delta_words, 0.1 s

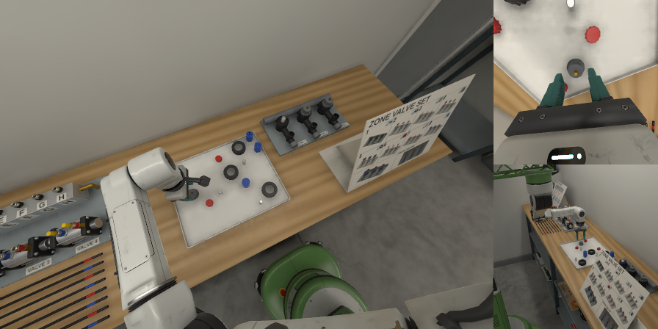R -202 564 129, 0 100 0, 14 0 -99, 46. Base. Head -28 68. Camera 630, 0 93 37, 100 0 0

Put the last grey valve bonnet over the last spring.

R down 2 tipaway 0 B500500500 E500499
